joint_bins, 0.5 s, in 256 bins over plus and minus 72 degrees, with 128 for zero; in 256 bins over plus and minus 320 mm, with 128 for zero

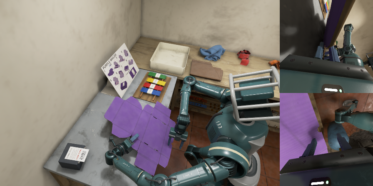R joints 88 11 -102 115 -101 64 6, 300 81 761, -1 28 -96, -98 -17 -4, 67. L joints 72 44 -81 54 -19 90 -36, 527 203 862, -20 -96 -19, -45 -8 89, 19. Torso joints 255. Base. Camera 247 740 1803, 32 -65 -69, -89 -46 3

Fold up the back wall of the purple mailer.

128 128 128 128 128 128 128 155 128 128 128 129 127 127 127 0 128 128 128 128
